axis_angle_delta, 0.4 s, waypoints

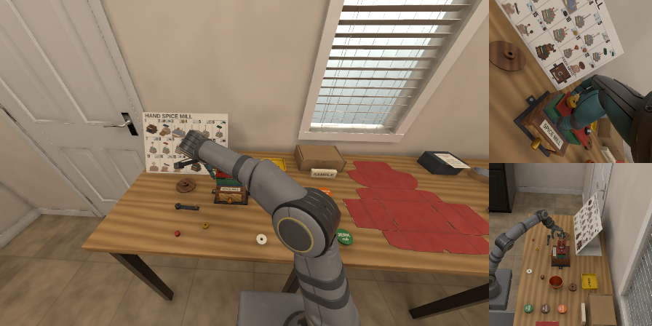R 486 309 153, 2 -17 -99, 99 11 0, 35, tips 13 10 104, 10 79 104, 5 37 62. Base. Camera 26 165 571, 78 5 -63, 6 -100 0

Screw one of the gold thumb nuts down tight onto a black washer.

position: 0.3 -3.6 6.4; rotation: -0.81 -0.16 0.56 18.2; gripper: 3.2; thumb: 0.0 -0.1 0.0; index: 0.2 -0.9 0.1; middle: 0.0 0.0 -0.1
base: 0.0 0.0 0.0
